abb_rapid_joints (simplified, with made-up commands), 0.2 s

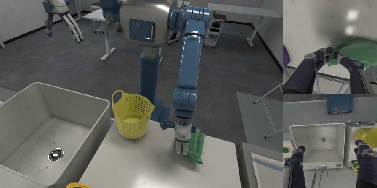R joints 161 0 84 0 -76 -90, 547 -225 392, 0 0 -100, 0 100 0, 126, tips 0 -75 146, 12 74 147, -12 74 147. L joints 113 9 58 -18 -44 4, 710 350 85, 16 18 -97, -99 -1 -17, 0, tips 0 16 146, 12 -1 147, -12 -1 147. Torso joints 774. Camera 1067 277 650, -72 -21 -66, -31 95 4
T_ROB_R: MoveAbsJ [161.0,0.0,84.5,0.0,-75.6,-90.0], v10, fine, tool0;
T_ROB_R: g_MoveTo 126.1;
T_ROB_R: Set_thumb [0.0,-74.9,145.6];
T_ROB_R: Set_index [11.5,73.6,146.7];
T_ROB_R: Set_middle [-11.5,73.6,146.7];
T_ROB_L: MoveAbsJ [112.9,9.2,57.8,-17.8,-44.1,4.5], v10, fine, tool0;
T_ROB_L: g_MoveTo 0.0;
T_ROB_L: Set_thumb [0.0,15.6,145.7];
T_ROB_L: Set_index [11.5,-0.5,146.5];
T_ROB_L: Set_middle [-11.5,-0.6,146.6];
Set_torso [774.2];

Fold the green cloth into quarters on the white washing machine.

T_ROB_R: MoveAbsJ [161.0,0.0,84.4,0.0,-75.6,-90.0], v10, fine, tool0;
T_ROB_L: MoveAbsJ [115.1,8.8,60.1,-20.8,-42.4,-2.1], v80, fine, tool0;
T_ROB_L: Set_thumb [0.0,0.8,139.5];
T_ROB_L: Set_index [11.5,10.0,141.4];
T_ROB_L: Set_middle [-11.5,9.8,141.6];
